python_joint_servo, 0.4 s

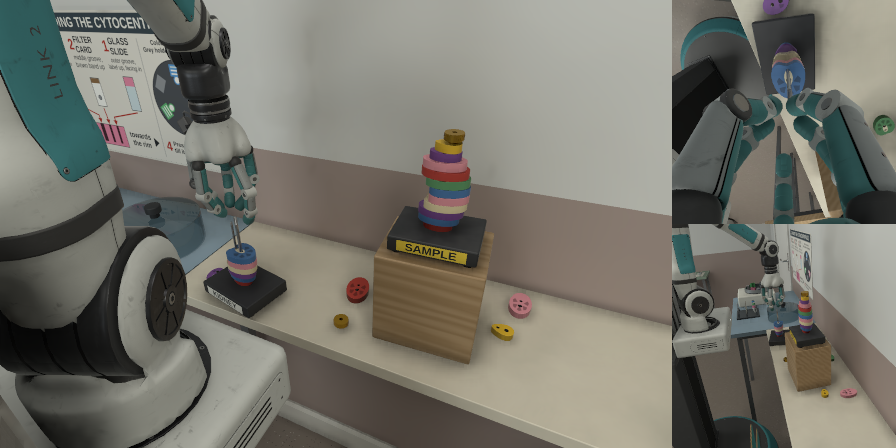R joints -25 -6 132 0 54 97, 383 149 202, 1 0 -100, 29 -96 0, 44, tips 0 -16 147, 16 -5 147, 10 14 147, -34 46 146, -16 -5 147. Torso joints 637. Camera -78 -296 523, 76 40 -51, 45 -89 -3
arm.servo_j([-0.430, -0.102, 2.300, 0.001, 0.936, 1.701])
arm.gripper.move(0.044)
arm.move_thumb(0.000, -0.016, 0.147)
arm.move_index(0.016, -0.005, 0.147)
arm.move_middle(0.010, 0.014, 0.147)
arm.move_ring(-0.034, 0.046, 0.146)
arm.move_little(-0.016, -0.005, 0.147)
torso.move(0.637)

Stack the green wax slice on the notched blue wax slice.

arm.servo_j([-0.326, -0.058, 2.260, 0.009, 0.927, 1.532])
